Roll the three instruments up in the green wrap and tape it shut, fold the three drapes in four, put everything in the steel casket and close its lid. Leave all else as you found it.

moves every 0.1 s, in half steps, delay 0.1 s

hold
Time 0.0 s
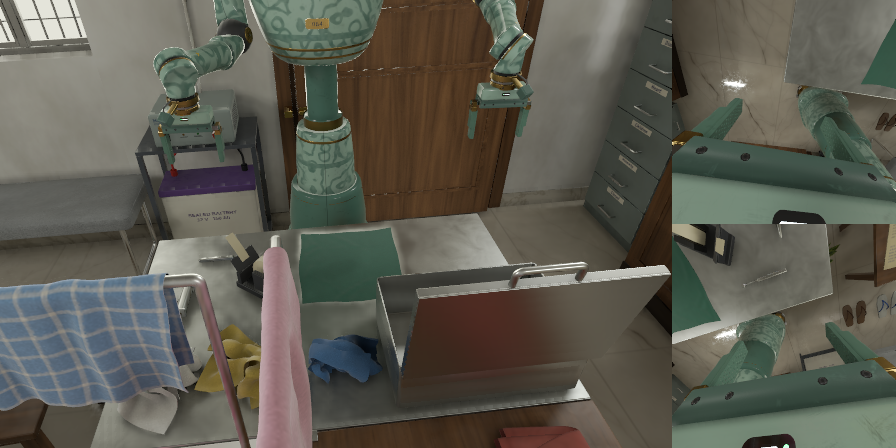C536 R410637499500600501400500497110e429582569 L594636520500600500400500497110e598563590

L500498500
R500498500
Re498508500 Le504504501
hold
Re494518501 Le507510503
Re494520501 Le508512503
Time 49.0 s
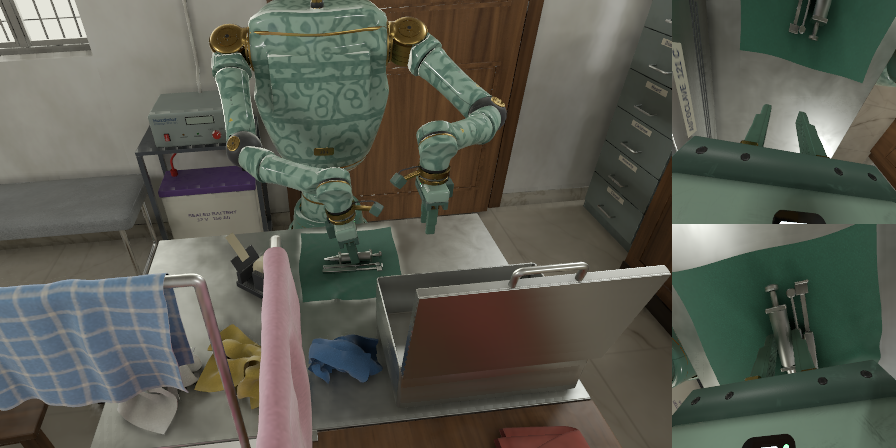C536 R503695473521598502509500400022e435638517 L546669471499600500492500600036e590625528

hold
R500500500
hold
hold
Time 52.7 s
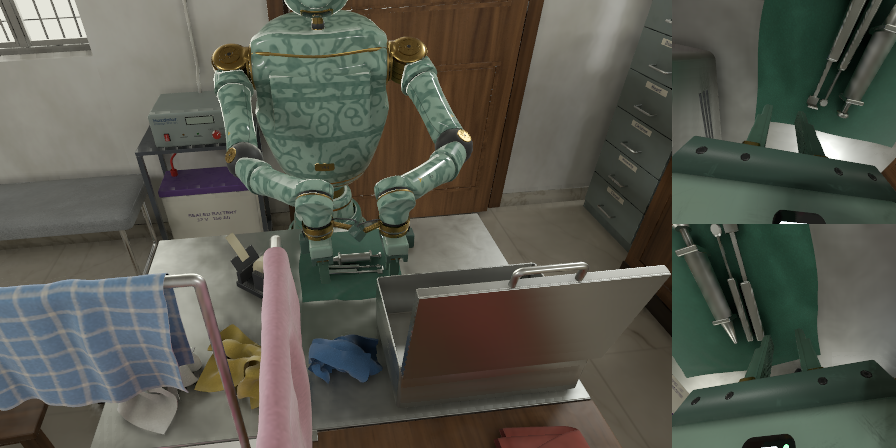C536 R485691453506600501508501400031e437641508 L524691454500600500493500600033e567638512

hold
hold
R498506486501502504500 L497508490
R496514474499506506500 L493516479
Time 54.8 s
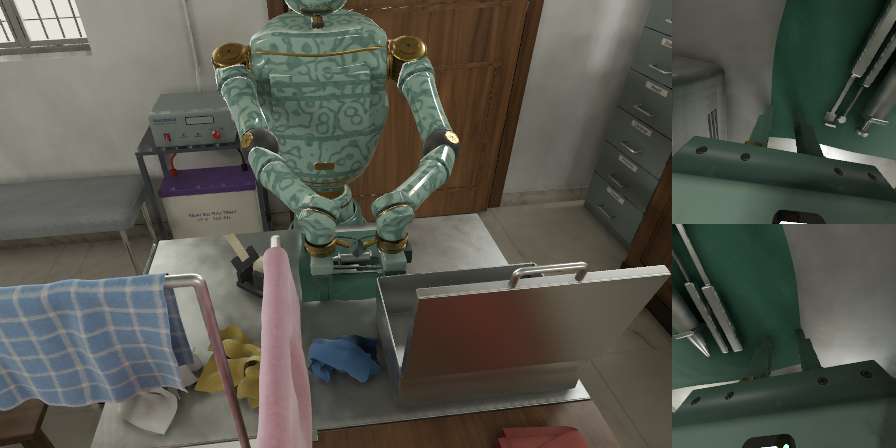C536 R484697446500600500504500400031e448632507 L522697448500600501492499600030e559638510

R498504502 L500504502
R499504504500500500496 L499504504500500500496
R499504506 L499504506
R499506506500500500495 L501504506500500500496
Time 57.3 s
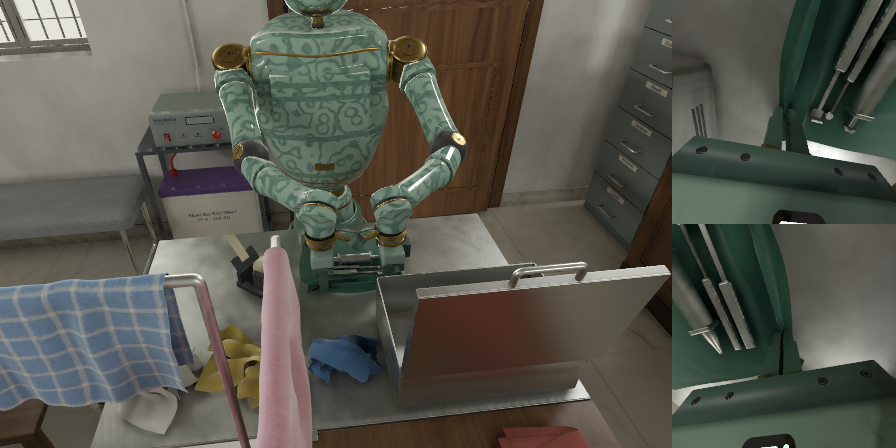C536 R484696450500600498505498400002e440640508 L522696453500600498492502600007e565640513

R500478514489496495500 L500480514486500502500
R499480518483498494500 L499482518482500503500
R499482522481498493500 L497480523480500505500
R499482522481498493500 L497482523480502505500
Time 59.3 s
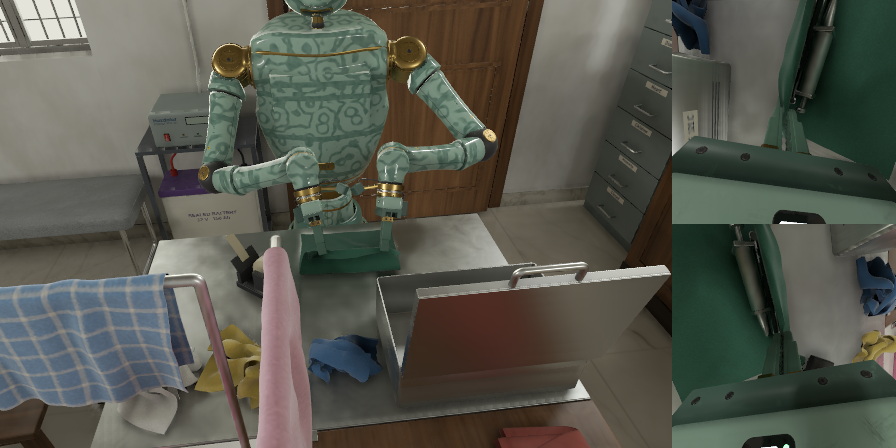C536 R484687468520584449507447415002e411662525 L521687471488584447493552585007e591649535

R500500502
L500500502498500500500
hold
hold
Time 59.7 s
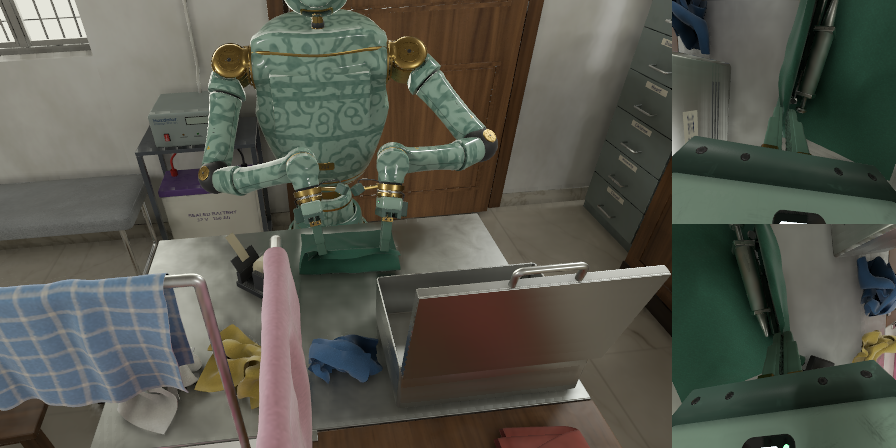C536 R484687468520584449507447415002e411662525 L521687471488584447493552585007e591649535

hold
R501500506494500499500 L501500506494500501500
R500502514488500498500 L500502512486502502500
R501502518483498496500 L500502516484502500500
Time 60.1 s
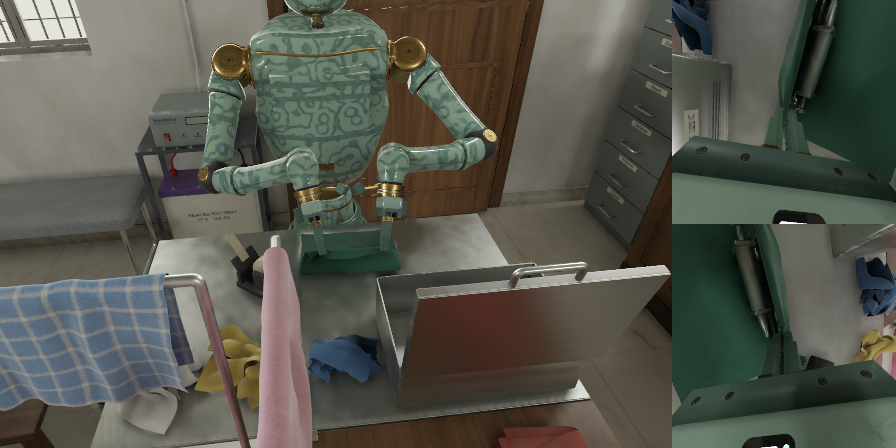C536 R484687469521582447506445417002e410663526 L522687472487582444493555583007e591649536

R498500516483498494500 L498502516484502500500
R500502514485498494500 L498502516482504503500
R500502514485498496500 L498502516482504503500
R500506516484498498500 L500506516482502501500
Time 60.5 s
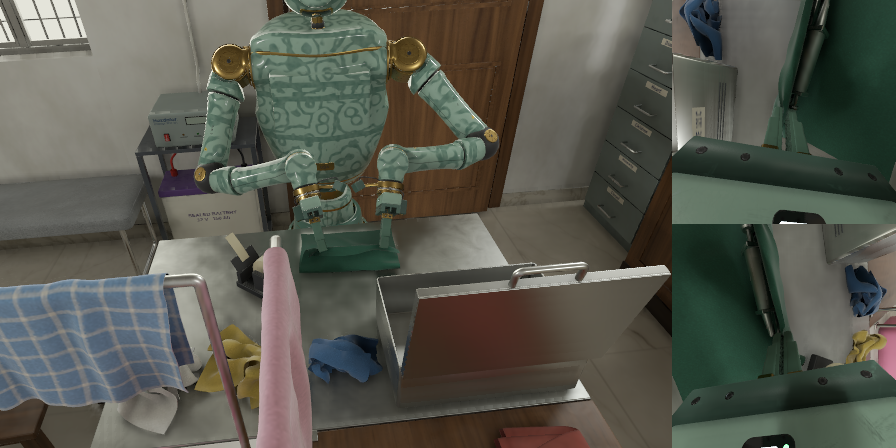C536 R484688472524575438505435424002e406665530 L521688475485574434494566575007e594651542

R498510516482498499500 L500512516482500499500
R498512516482500499500 L498514516482500499500
R500510516484500498500 L498510516484500500500
R501508510490500497500 L499506510490500499500
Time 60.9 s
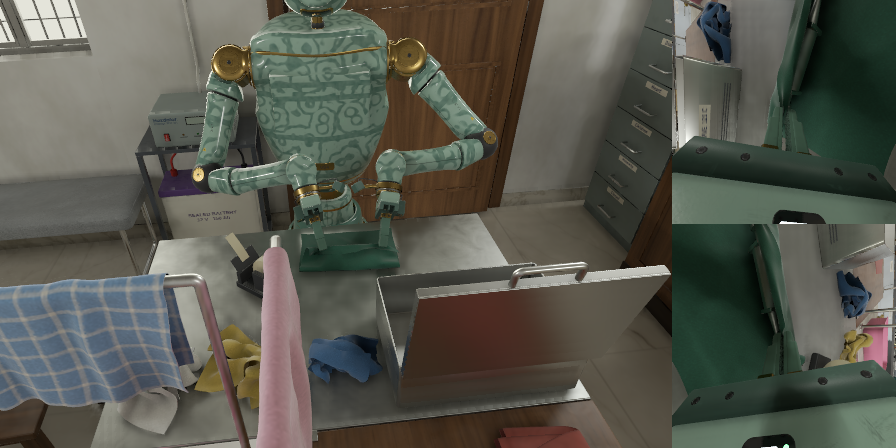C536 R484690476525566429505426433002e403667535 L521690478485565425495575566006e596654548

R501502504
hold
hold
hold
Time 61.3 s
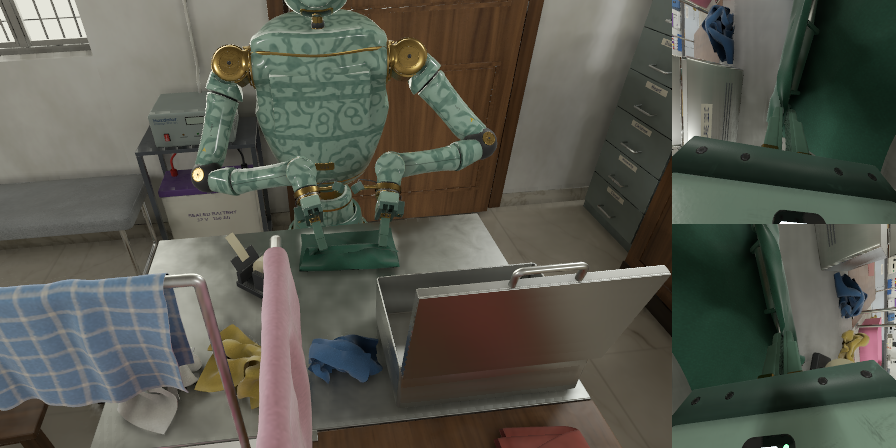C536 R484691477526563427505424436002e402668537 L521691479485563423495577564006e596655550

R500498500498500500510
R500498500498500500512
R498498502
R498498502500500500508
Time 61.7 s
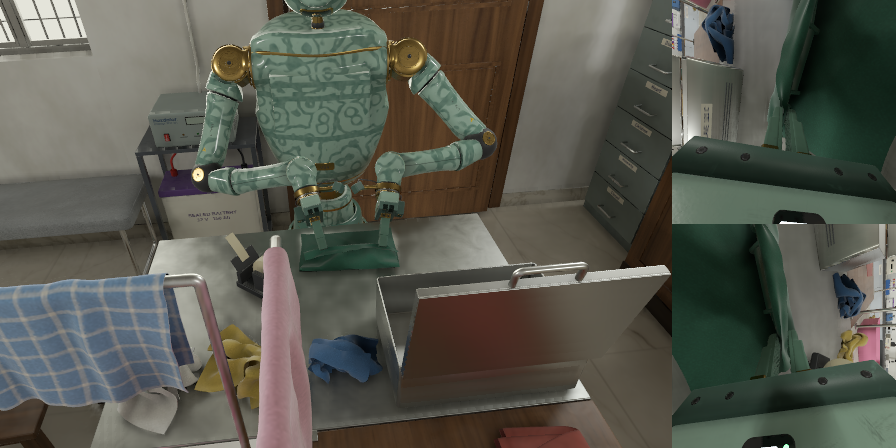C536 R484690477526563427505423436014e402668537 L521691479485563423495577564006e596655550

R500496500
R500496502500498500500
R496490513504498499500
R491482522508500501504
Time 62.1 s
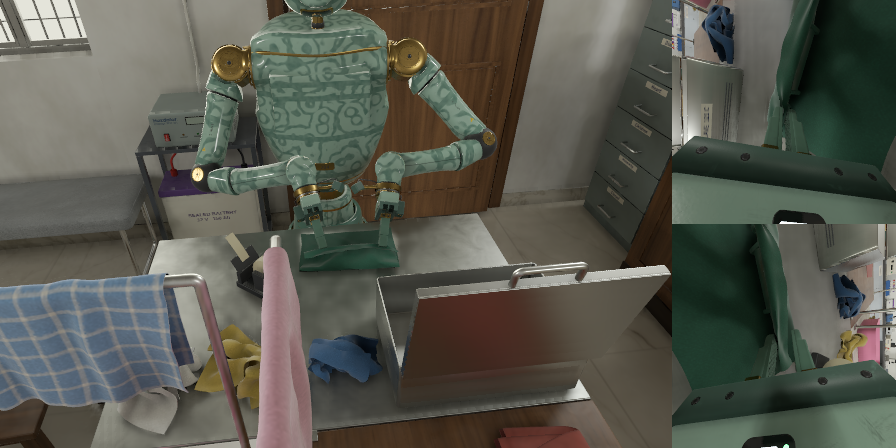C536 R484690477527563427505423436022e401668537 L521691479485563423495577564006e596655550

R490480526508500501500
R492480525510500501506
R492478513518500501500
R496476501529500502507
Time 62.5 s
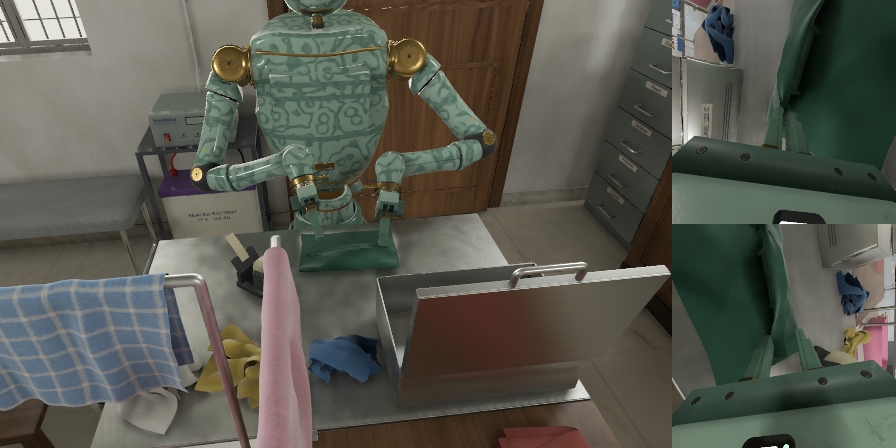C536 R482685482527569432506429430032e401669538 L521691479485563423495577564006e596655550

R499476494533498501500
R499476494533498501506
R499476496532498499500
R500476498530498500500
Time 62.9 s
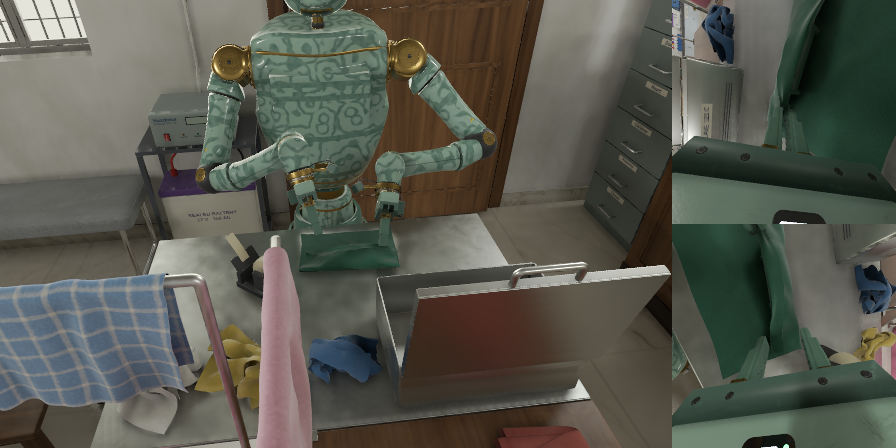C536 R481680481527583451507447415045e406667533 L521691479485563423495577564006e596655550

R500484498518500501500
R500494500506500501500
hold
hold
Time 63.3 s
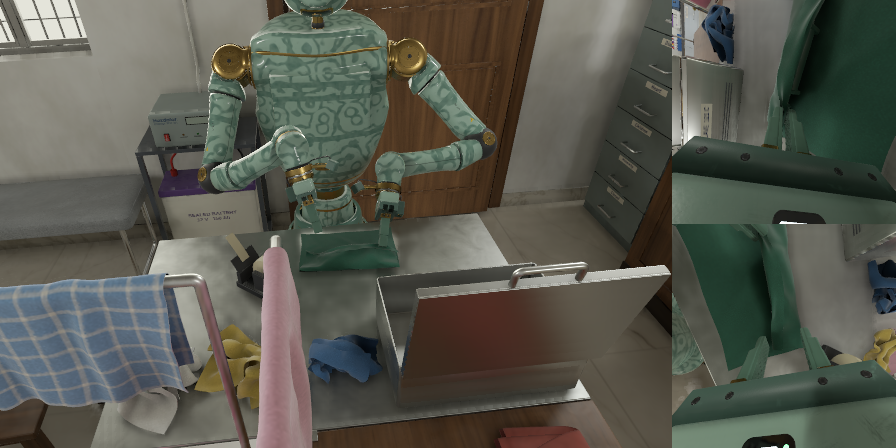C536 R481678481527588461508457410045e409665528 L521691479485563423495577564006e596655550

hold
hold
hold
hold
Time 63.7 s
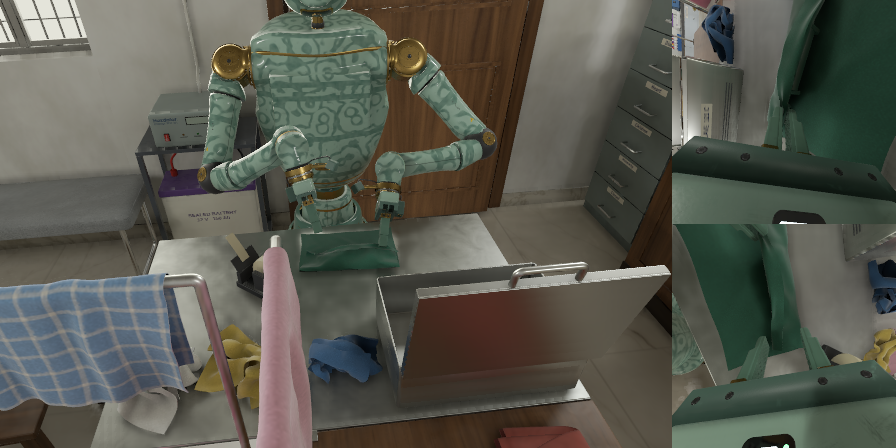C536 R481678481527588461508457410045e409665528 L521691479485563423495577564006e596655550

hold
hold
L500498502498500500503
R500498500 L500498502498500500510
L500498502498500500500
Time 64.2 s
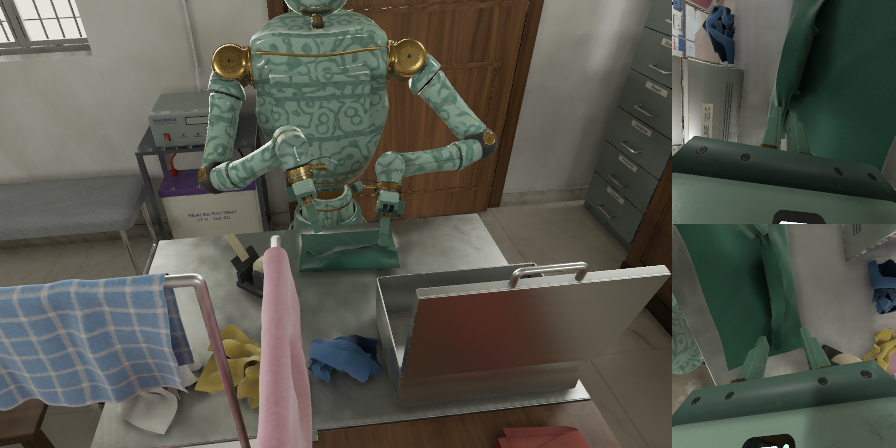C536 R481678481527588461508457410045e409665528 L521691479485562423495577563017e596655550

L500498502498500500508
L498500502498500500500
R502498500502500500505 L499498504498500500500
R512498496506500501500 L502490512502500500500
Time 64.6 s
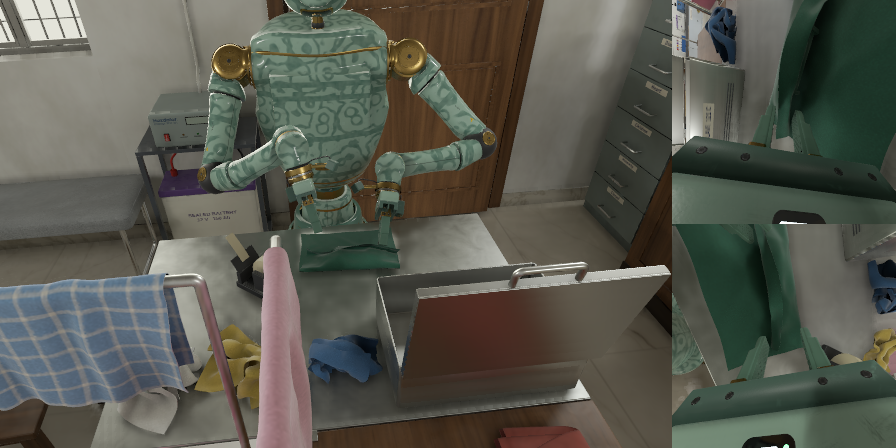C536 R481678481527588461508458410045e409665528 L521690480485561422495578562024e596655551

R519498489512502502508 L507484521506500501504
R524496486515502504500 L510482525508500501500
R522496487517502506500 L507480523510500501506
R518500487519500503500 L509480509518500501500
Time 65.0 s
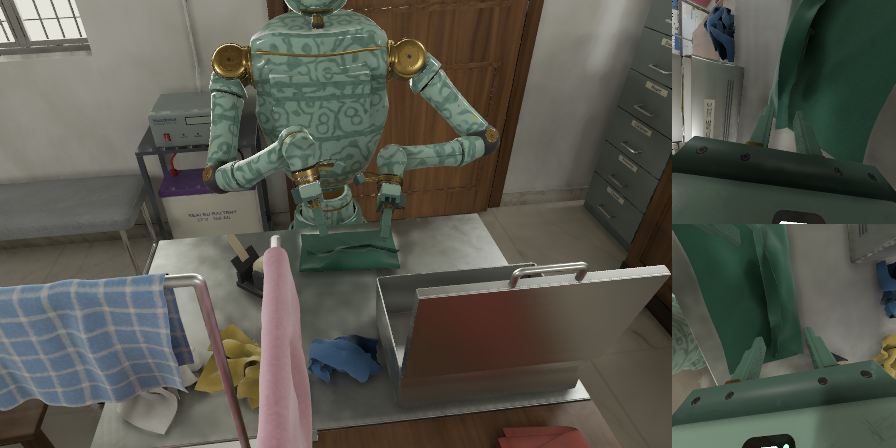C536 R485677478524592469507466406054e414662524 L523687484485564425494575566035e598654552

R517504489518500501504 L513480494527502504507
R515506490520500501500 L516478488531502506500
R515506490520500501500 L517476489533502505507
R514504488520500501500 L517476489533502505500
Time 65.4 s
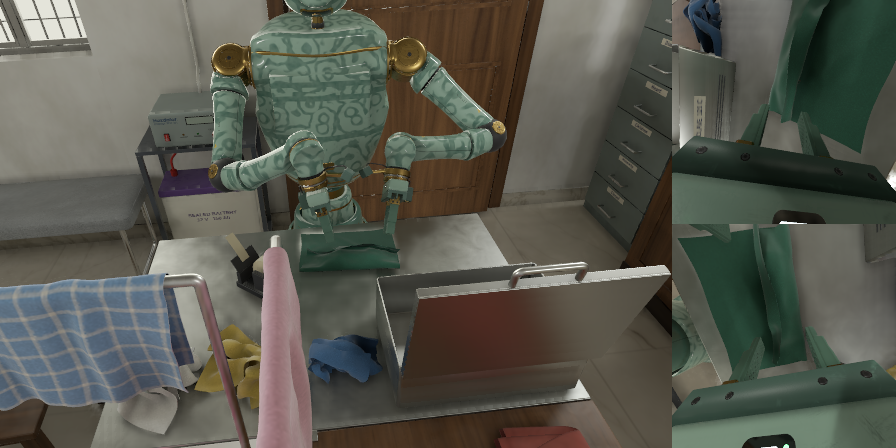C536 R489678476523596482508479402058e420657519 L525683483482576437493563577041e600648548

R514504488520500501504 L515476490533502505507
R515506490520500501500 L515476490533502505500
R513506492518500501500 L515476490529502506500
R507502495510500501500 L509484495519502503500
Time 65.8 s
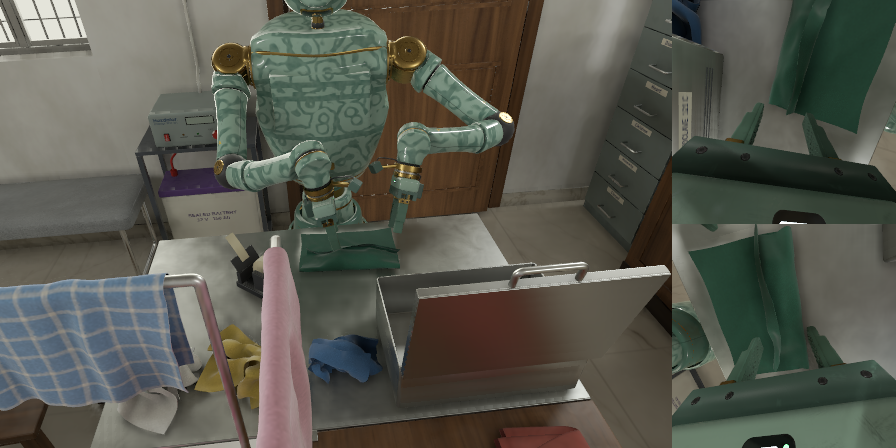C536 R492680473522598499508497400062e426653515 L529678481478589460493539592055e602640541

hold
hold
hold
R508506489499500504500 L493512481514498498503
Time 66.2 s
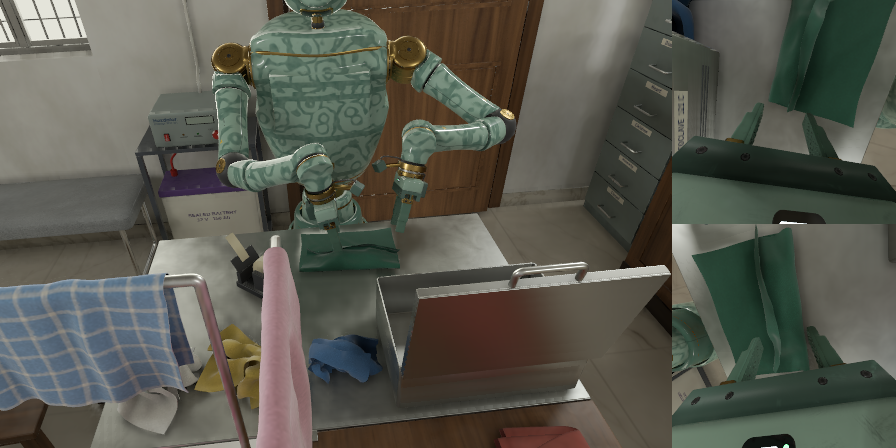C536 R493680473521598502508500400062e428651513 L530676480477591465493534594055e602638539

R515512476499500506500 L486524460526498496504
R518514469499500506500 L483526450530498496500
R518514469499500506500 L483524450532498495503
R518512471499500506500 L483524452531498493500
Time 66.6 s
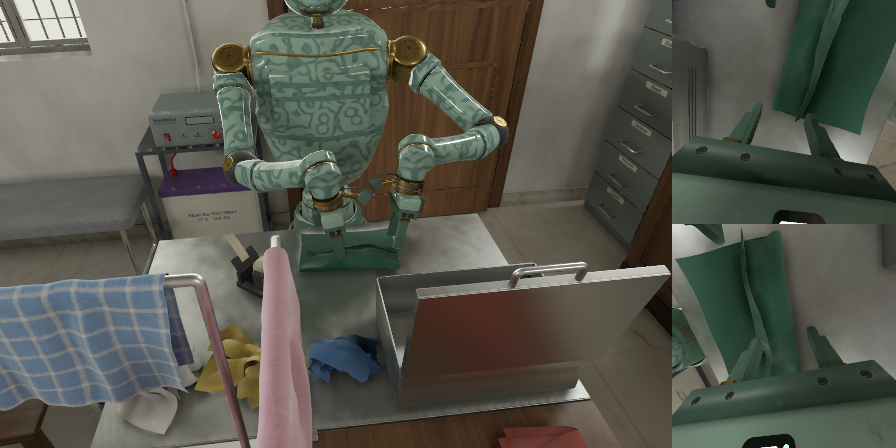C536 R495683468518598502508500400062e433649512 L527681473479596480492519598059e594638530

R516514473499500506500 L484524456527498494500
R510516482 L490526473516498496500
R505518495 L495530495504500499500
R502518502 L497532505
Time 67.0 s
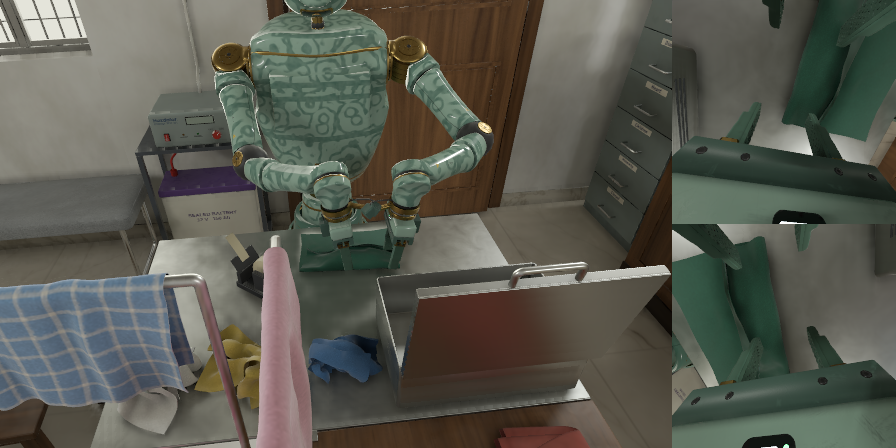C536 R499687463514599502508501400062e440645511 L524688464483598499492499600062e582637519

R503518504 L499530504
R499512510 L500520512
R499502522 L499508522
R500498528 L500502526
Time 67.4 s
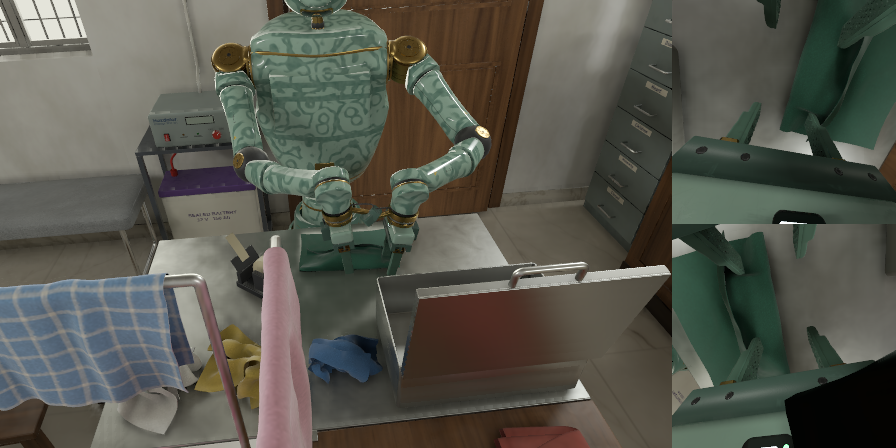C536 R499690464514599501508500400062e440646512 L524693466482598499492500600062e581640521

R500500526 L498500527
R498500525e495518511 L499500524
R500498526 L499500524
R500498528 L498502527
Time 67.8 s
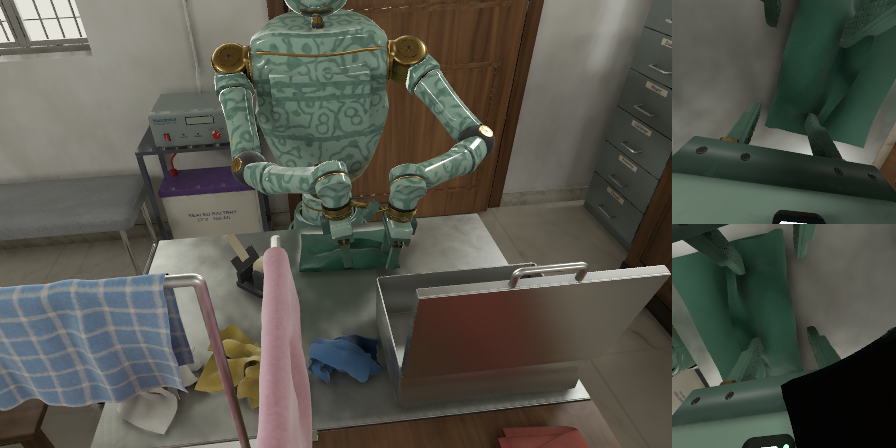C536 R499690470514599501508500400062e437650514 L524693471482598498492500600062e584641523

R499500524 L499502524
R498500514 L500500514
L499498506
hold
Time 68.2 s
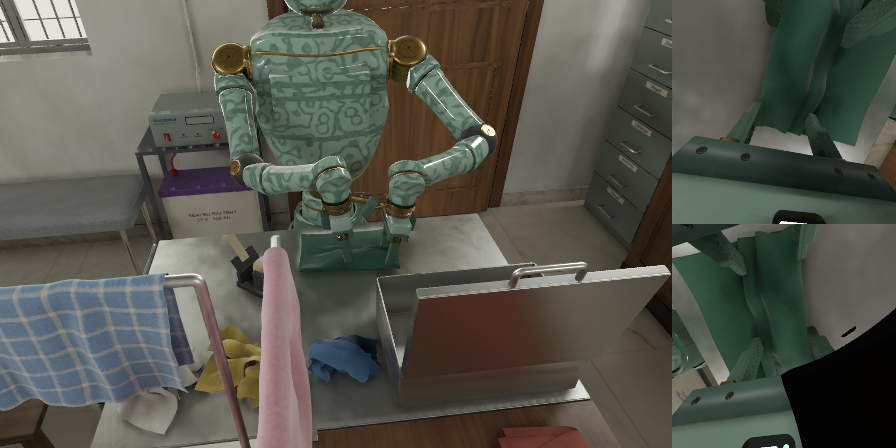C536 R499690474514599501508500400062e436653516 L523694475482598498492500600062e587642525

R500500502
hold
L500496500
R501498496500500502500 L506484499
R503498490499500504500 L510470499500500502500
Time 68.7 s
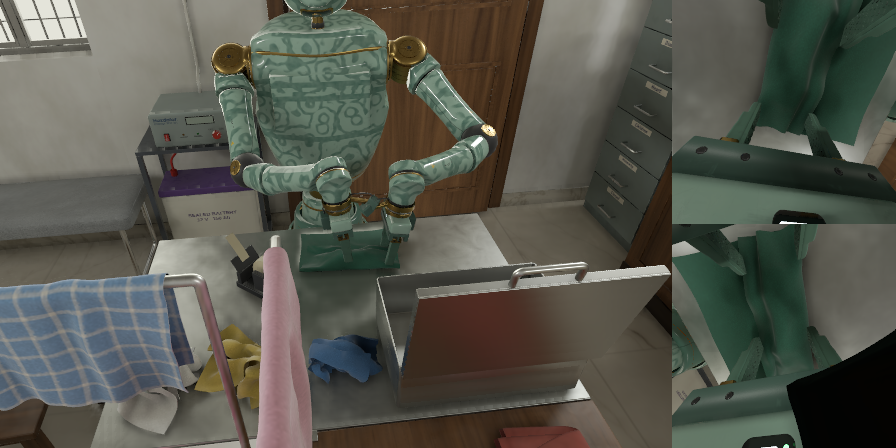C536 R499690474514599501508500400062e436653516 L523693475482598499492500600062e587641525

R505498489499500506500 L512462498501500504500
R503500492 L512462498501500504500
R501506494 L511460490509500505500
R499514496 L508460483519500507497
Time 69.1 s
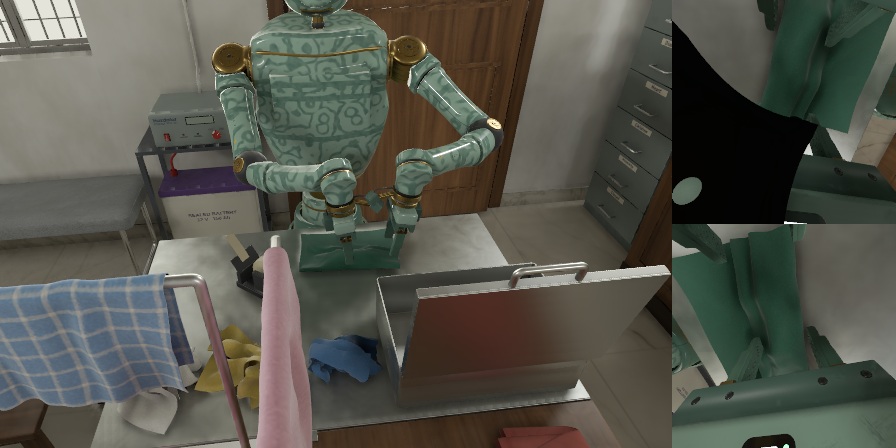C536 R500690472510599501508500400062e438651515 L526686475480598499492500600062e589638525

R500520498 L505458481523500507500
R500518500 L504462483521498505500
R500512500 L503476490513500504500
R500508502500500502497 L501490496504500501500
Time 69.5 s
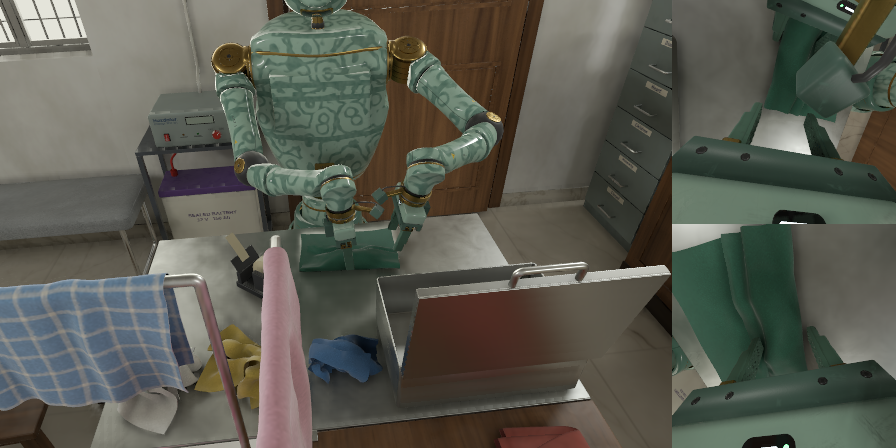C536 R500694471511599501508500400062e439651516 L527677470475596514492483598059e587631519

R500506502 L500498500
R500506500
R498506500
R498506502
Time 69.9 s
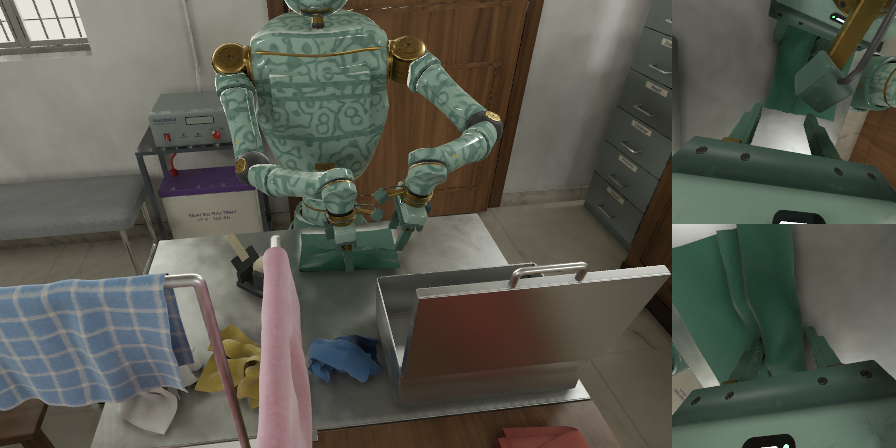C536 R500696471510600501508500400059e439652516 L527677470475596515492482598059e586630519

hold
R500500500
hold
hold
R500498502500500500496
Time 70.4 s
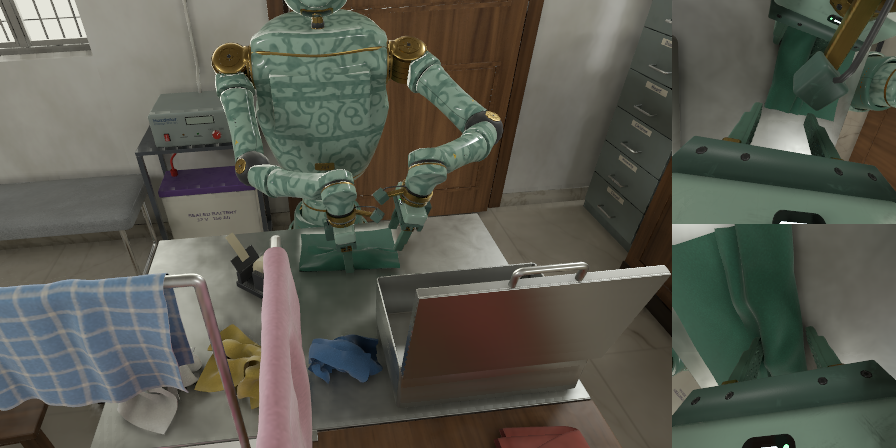C536 R499696471510600501508500400059e439652516 L527677470475596515492482598059e586630519

hold
hold
R500500500500500498497
hold
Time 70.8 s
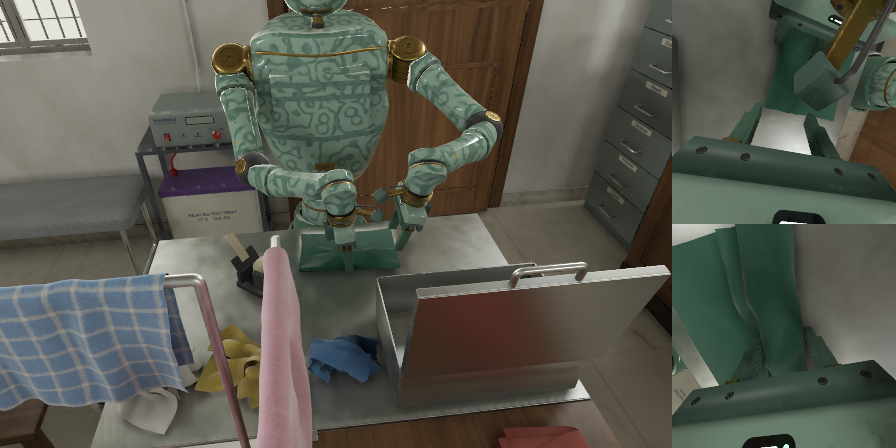C536 R499696471510600501508500400056e439652516 L527677470475596515492482598059e586630519

R498498500500500500497
hold
hold
R500500502498500500497
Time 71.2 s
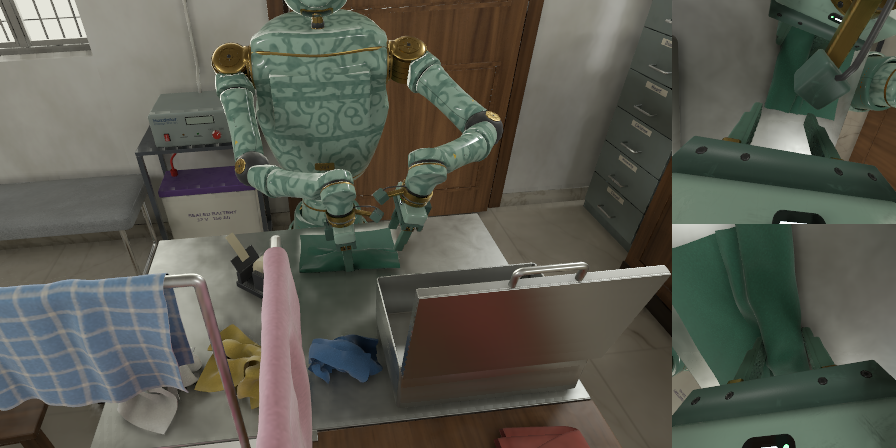C536 R499696471510599501508500400050e439652516 L527677470475596515492482598059e586630519

hold
R500500502500500500496
R500500500500500500504
hold
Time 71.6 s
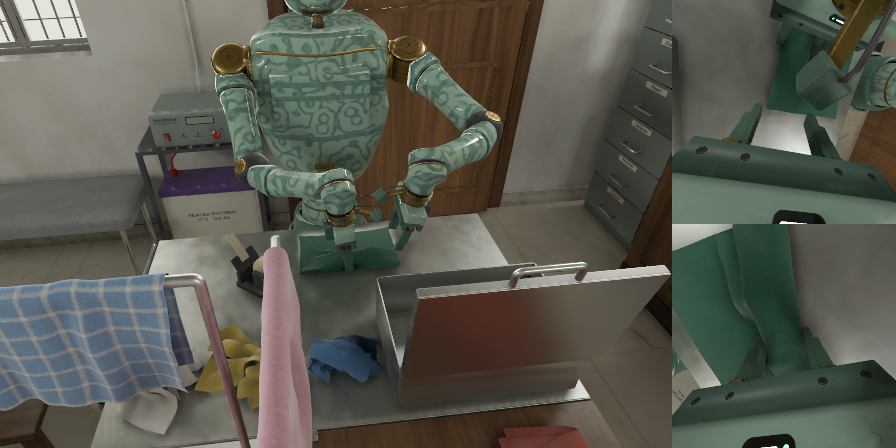C536 R499696471510599501508500400048e439652516 L527677470475596515492482598059e586630519

R500500500500500500504
hold
hold
hold
hold
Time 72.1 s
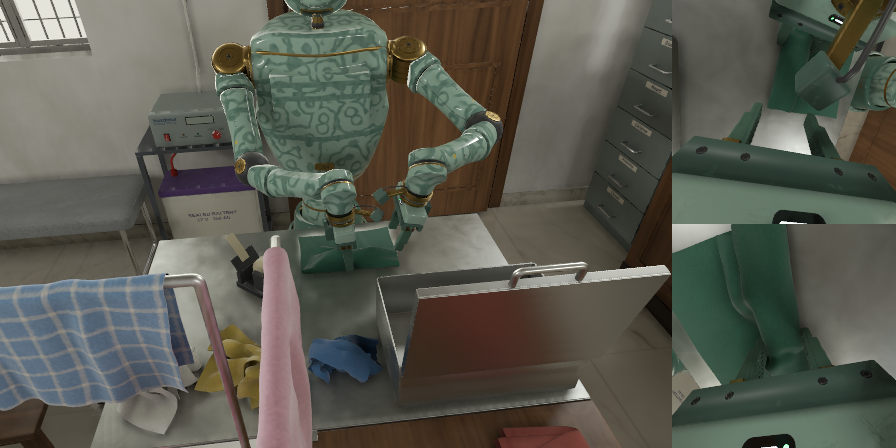C536 R500696471510599500508500400046e439652516 L527677470475596515492482598059e586630519

hold
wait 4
R498496502494502499500
R498492502486502498500
R498488502482500499500
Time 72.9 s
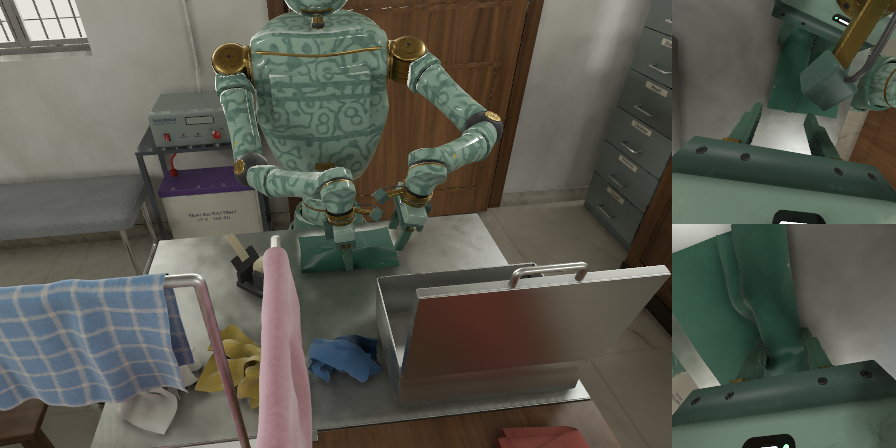C536 R499696471510599497507496400046e438653516 L527677470475596515492482598059e586630519

R499486504482500499500
R499488504477500497500
R501490504473500498500
R499490504469500498495
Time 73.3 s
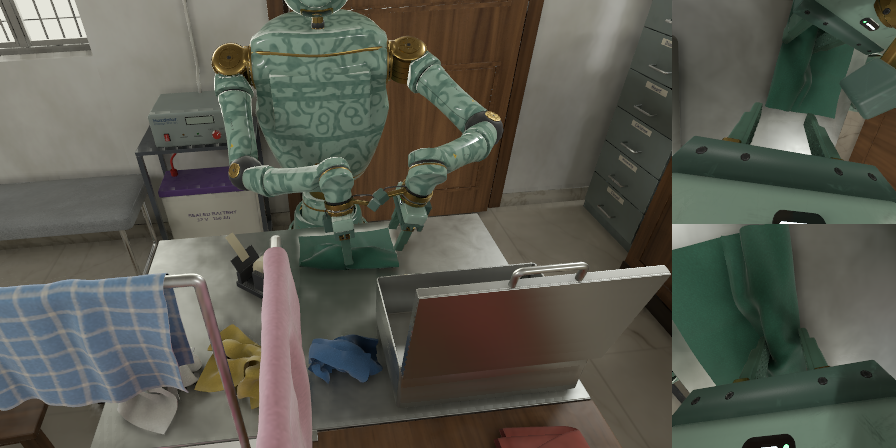C536 R499694472512597481507480402041e434656519 L527677470475596515492482598059e586630519

R499490504469500498500
R499492506471500498500
R501494504484500498495
hold
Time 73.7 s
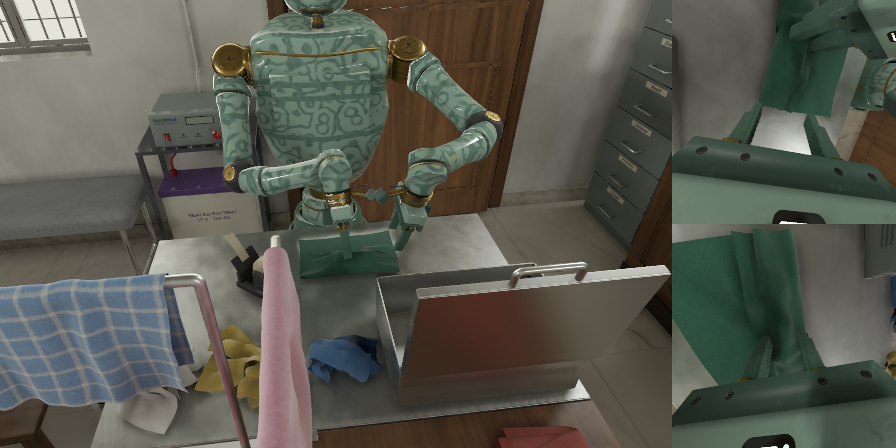C536 R499692473513591460507459409030e428660522 L527677470475596515492482598059e586630519

R500500500500500500495
hold
R500498502500500500495
hold
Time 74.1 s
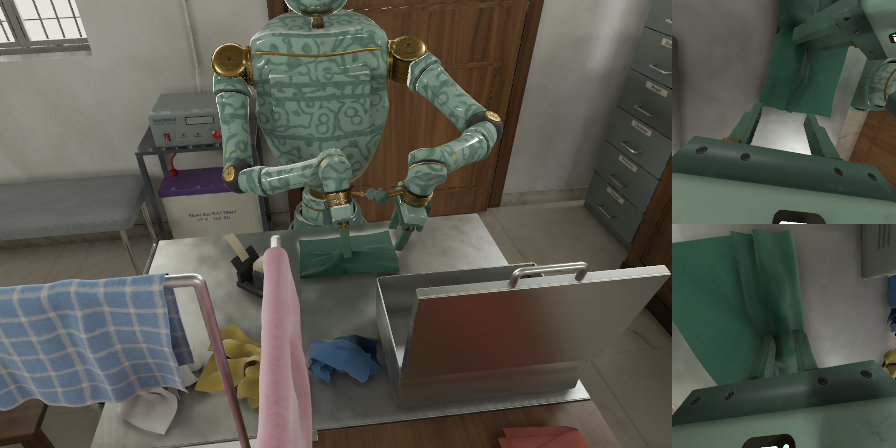C536 R499692473513591460507459409020e428661522 L527677470475596515492482598059e586630519

R500500500500500500495
hold
R500498500500500500495
hold
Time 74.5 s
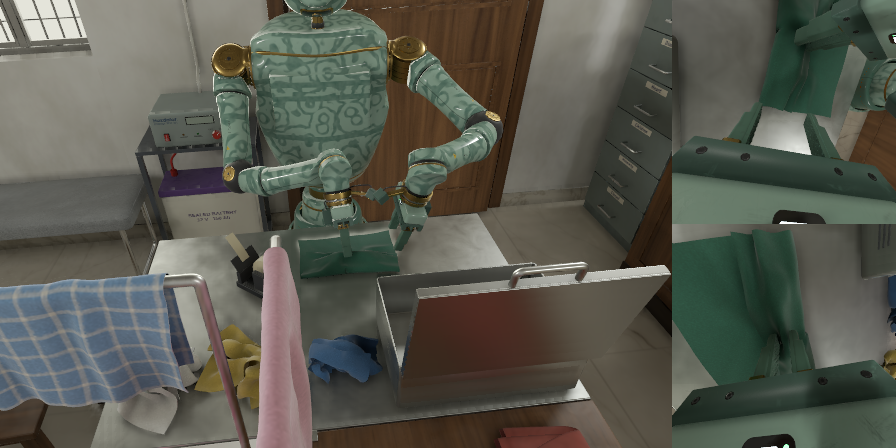C536 R499692473513591460507459409011e428661522 L527677470475596515492482598059e586630519

R500500502500500500497
hold
R500500500500500500497
R500500500
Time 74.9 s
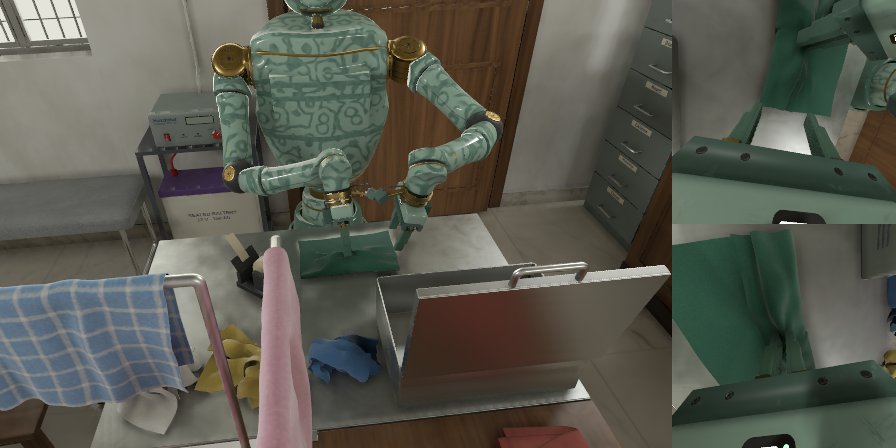C536 R499691473513591460507459409003e428661522 L527677470475596515492482598059e586630519

R500502500500500500522
hold
hold
hold
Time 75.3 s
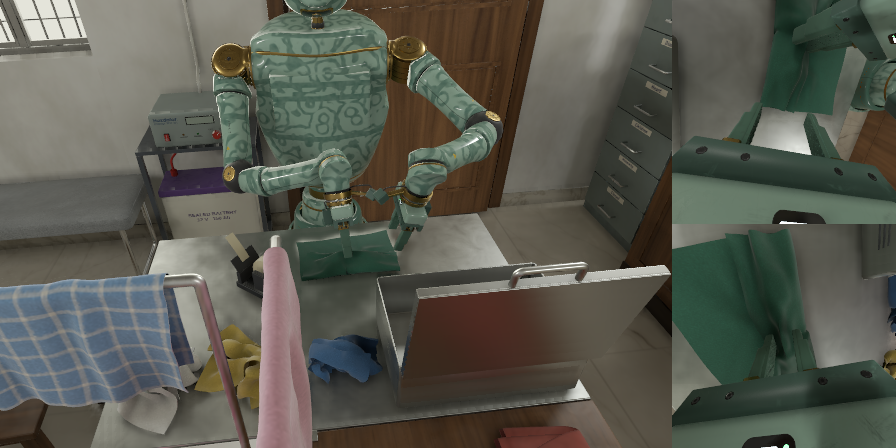C536 R499692472513591460507459409025e428661522 L527677470475596515492482598059e586630519

R498498502500500500515
hold
R500498500500500500509
R500496498506500501500
